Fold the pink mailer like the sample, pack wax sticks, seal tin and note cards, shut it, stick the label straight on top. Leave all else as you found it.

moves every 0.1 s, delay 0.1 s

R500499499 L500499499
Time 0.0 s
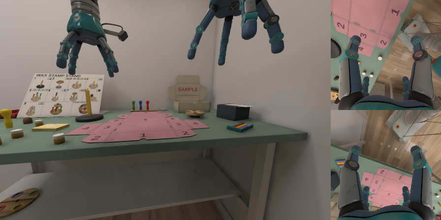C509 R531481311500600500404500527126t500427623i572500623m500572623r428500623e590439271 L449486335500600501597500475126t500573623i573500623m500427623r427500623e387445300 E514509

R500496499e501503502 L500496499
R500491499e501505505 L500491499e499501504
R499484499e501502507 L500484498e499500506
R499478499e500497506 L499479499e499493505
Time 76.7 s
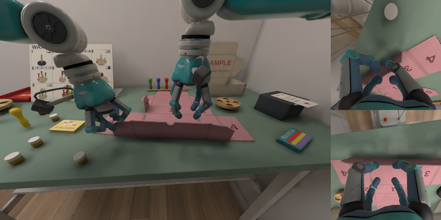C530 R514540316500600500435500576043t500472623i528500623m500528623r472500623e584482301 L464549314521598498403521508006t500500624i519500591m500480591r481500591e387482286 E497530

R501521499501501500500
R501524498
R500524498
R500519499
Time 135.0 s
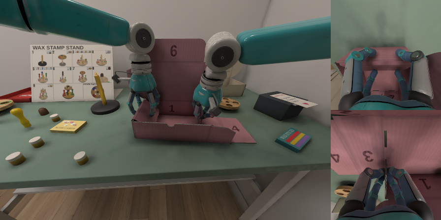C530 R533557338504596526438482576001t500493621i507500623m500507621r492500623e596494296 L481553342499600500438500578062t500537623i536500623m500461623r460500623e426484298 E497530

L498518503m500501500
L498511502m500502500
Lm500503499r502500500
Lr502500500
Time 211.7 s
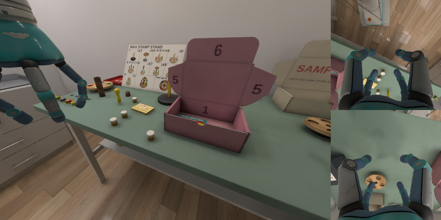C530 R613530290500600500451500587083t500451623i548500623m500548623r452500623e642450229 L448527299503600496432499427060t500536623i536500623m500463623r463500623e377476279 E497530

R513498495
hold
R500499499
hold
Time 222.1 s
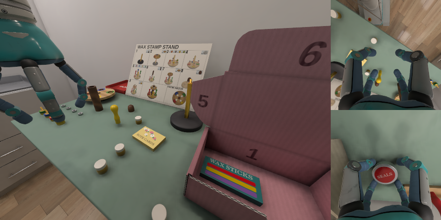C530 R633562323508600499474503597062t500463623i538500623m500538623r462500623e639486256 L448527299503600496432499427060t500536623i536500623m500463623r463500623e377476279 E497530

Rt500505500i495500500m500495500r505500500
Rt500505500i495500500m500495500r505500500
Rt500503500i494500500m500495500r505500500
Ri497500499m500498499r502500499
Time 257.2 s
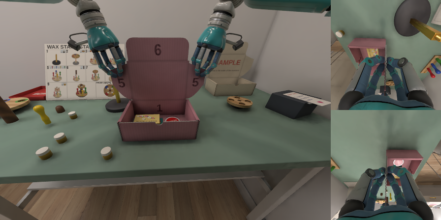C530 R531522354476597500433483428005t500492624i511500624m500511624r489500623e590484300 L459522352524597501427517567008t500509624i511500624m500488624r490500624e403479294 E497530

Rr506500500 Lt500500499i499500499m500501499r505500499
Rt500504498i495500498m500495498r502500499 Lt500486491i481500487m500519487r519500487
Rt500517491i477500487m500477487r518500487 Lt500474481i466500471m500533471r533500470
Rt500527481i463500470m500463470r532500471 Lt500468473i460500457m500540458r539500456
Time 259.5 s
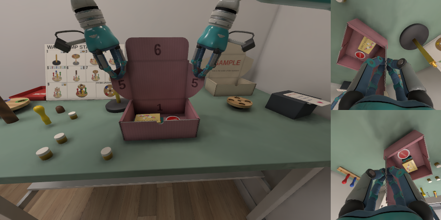C530 R529523348480597515403483482000t500494623i507500623m500508623r493500622e596485297 L461522346517597518402516506001t500506622i507500622m500492622r494500623e396480291 E497530

R495498494500519500500 L506498494499481500500
R495498494500518500500 L506498495500481501500
R495498494500518500500 L507498496500481501500
R494498495500518500500 L507498496500481501500t500471475i462500460r538500457
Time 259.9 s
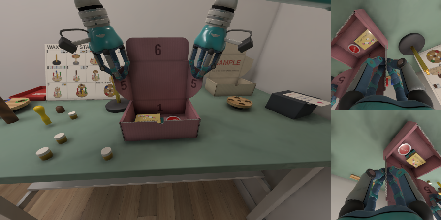C530 R527523346485597519402483506000t500494623i507500623m500507623r493500622e595485298 L463522344513597521403517481001t500506622i508500622m500492622r494500623e398480291 E497530

R493498496500518500500 L506499496500481500500
R493498496500518500500e493496503 L507499496500481500500
R494498496500518500500e492497503 L507499497500481501500e511496505
R494498496500518500500 L508499497500481501500
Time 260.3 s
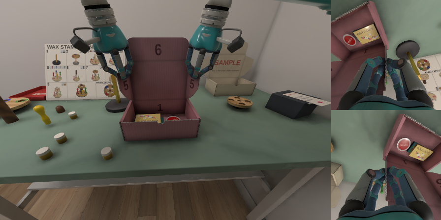C530 R525522345491597523408483536000t500494623i508500623m500507623r493500622e592485299 L466522343506597524414517451001t500506622i508500622m500492622r494500623e401480293 E497530

R493498497500518500500 L508498498500481501500
R493498497500518500500 L507499498500482501500
R493498498500518500500 L507499498501483500500
R493498498501518500500 L506500496503484500500
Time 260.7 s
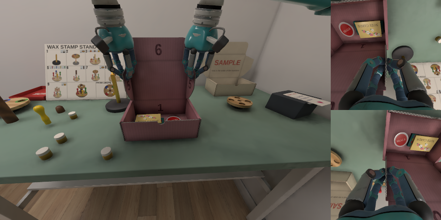C530 R522522344496597524420483557000t500494623i508500623m500507623r493500622e588485300 L468522343499597525429517432001t500506622i508500622m500492622r494500623e406479294 E497530

R494499496503515500500 L504503491508490501500
R495500493506512500500 L502507485514496501500
R497503488511507501500 L501510482518499501500
R500505484515503501500 L500512482519500502500
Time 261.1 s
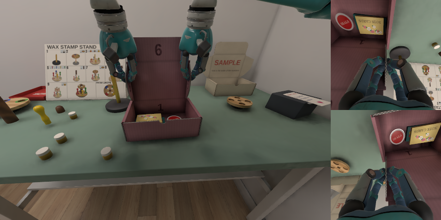C530 R520523343503595531436478573000t500494623i508500623m500507623r493500622e584486301 L470524339496592539441529425001t500506622i508500622m500492622r493500623e405480294 E497530

R501508483517500501500 L501514483518500502500
R501508484517500501500 L500515483518500501500
R500509485517500501500i461499459r538499458 L500517484518500501500
R500510485517500500500 L500519486518500502500
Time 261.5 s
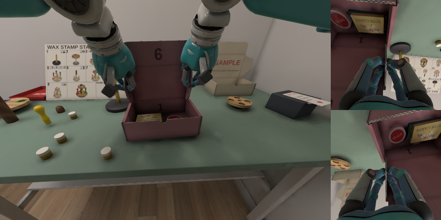C530 R520527337502585552437461567000t500494623i508500623m500507623r493500622e589491299 L470527334495579561441547435001t500506622i507500622m500492622r493500623e401485292 E497530

R501512486517500500500 L500519488517502503500t500472476r539500456e502515498
R501512487517500501500e501512496 L498519489516504505500
R501512488516499500500e501510497 L497517491513505506500
R502512490515497498500 L497514494510505506500
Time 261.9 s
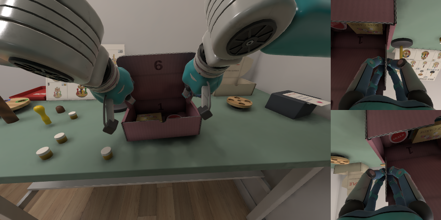C530 R520533331501566575436443551000t500494623i508500623m500507623r493500622e591496297 L470534328496558581436561453001t500506622i507500622m500492622r493500623e401491291 E497530

R502510492513495496500 L498509497505504504500
R502508494510494496500
R501504496505496497500
hold
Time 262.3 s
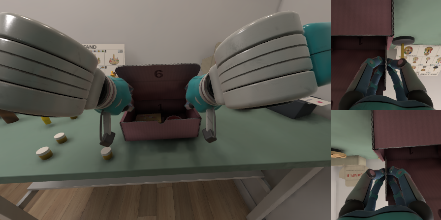C530 R521537328498552586430438536000t500494623i508500623m500507623r493500622e592500295 L470536327498551586432562461001t500506622i507500622m500492622r493500623e401493291 E497530

hold
L499501499
hold
hold
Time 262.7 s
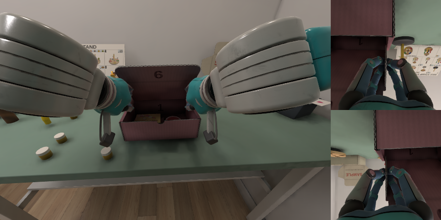C530 R521537328498552586430439536000t500494623i508500623m500507623r493500622e592500295 L469536327498552586432562461001t500506622i507500622m500492622r493500623e401493291 E497530

hold
hold
hold
Rt500519487i474499481m500473480r526499480
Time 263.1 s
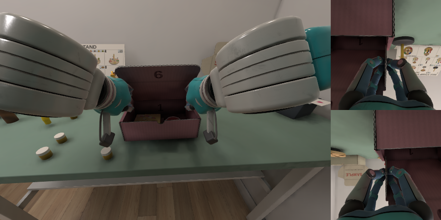C530 R521537328498552586430439536000t500494623i508500623m500507623r493500622e592500295 L469536327498552586432562461001t500506622i507500622m500492622r493500623e401493291 E497530

Rt500502499i497500499m500497499r503500499
Rt500499500i501500500m500501500r499500500
Rt500498500i502500500m500502500r497500500 Lm500538461r539501455
Rt500497499i503500499m500503499r497500499
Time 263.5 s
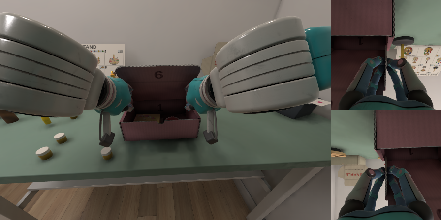C530 R521537328498552586429439536004t500492624i510500624m500509624r491500623e592500295 L470536327498552586432562461001t500506622i507500622m500492622r493500623e401493291 E497530

Rt500493499i506500499m500507499r493500499
Rt500491499i508500499m500509499r490500500
Rt500492499i506500500m500507500r490500500
Rt500494499i503500500m500503500r495500500 L500500500500500501500
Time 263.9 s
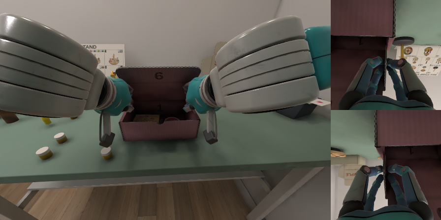C530 R521537328498552586429439536019t500483623i516500623m500516623r484500622e592500295 L470537327497552585432562460001t500506622i507500622m500492622r494500623e401493291 E497530

Rt500499500r500500501
Rt500502501r502500501
hold
R500498497
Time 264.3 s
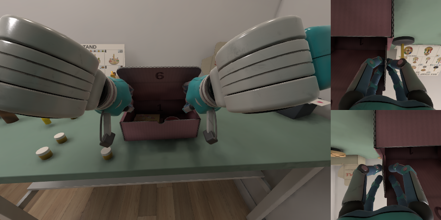C530 R521537328498552586429439536023t500481623i517500623m500518623r481500623e592500295 L470537327497552586432562461001t500506622i507500622m500492622r494500623e401493291 E497530

R501495492
R502492486t500502499
R503491481
R503491480
